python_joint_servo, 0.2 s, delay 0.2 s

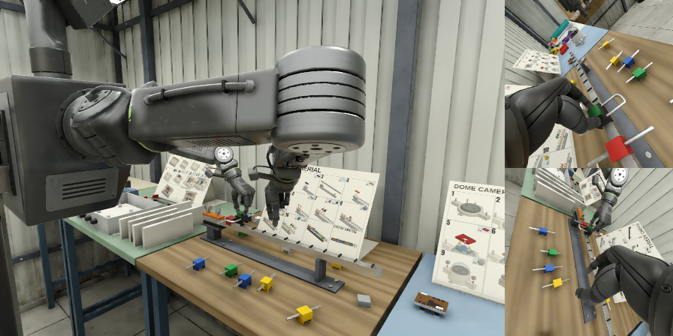R joints 127 80 -141 127 -89 38 172, 414 -251 211, -1 0 -100, 64 77 0, 20, tips 13 17 104, 13 62 106, 5 36 62, -8 34 55, -18 33 50. L joints 83 19 -102 69 119 -48 -55, 558 -12 141, 0 0 -100, -1 100 0, 10, tips 13 -22 104, 13 -51 105, 6 -37 53, -8 -35 47, -18 -36 43. Torso joints 832. Base. Camera -132 -663 454, 74 65 -17, 66 -75 -1
right.servo_j([2.222, 1.396, -2.468, 2.218, -1.547, 0.667, 2.995])
right.gripper.move(0.020)
right.move_thumb(0.013, 0.017, 0.104)
right.move_index(0.013, 0.062, 0.106)
right.move_middle(0.005, 0.036, 0.062)
right.move_ring(-0.008, 0.034, 0.055)
right.move_little(-0.018, 0.033, 0.050)
left.servo_j([1.443, 0.333, -1.777, 1.198, 2.083, -0.838, -0.953])
left.gripper.move(0.010)
left.move_thumb(0.013, -0.022, 0.104)
left.move_index(0.013, -0.051, 0.105)
left.move_middle(0.006, -0.037, 0.053)
left.move_ring(-0.008, -0.035, 0.047)
left.move_little(-0.018, -0.036, 0.043)
torso.move(0.832)
base.move(0.000, 0.000, 0.000)

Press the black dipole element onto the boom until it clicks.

right.gripper.move(0.019)
right.move_thumb(0.013, 0.018, 0.104)
right.move_index(0.013, 0.061, 0.106)
right.move_little(-0.018, 0.033, 0.049)
left.servo_j([1.408, 0.324, -1.771, 1.173, 2.073, -0.820, -0.978])
left.gripper.move(0.000)
left.move_thumb(0.015, -0.041, 0.098)
left.move_index(0.016, -0.033, 0.098)
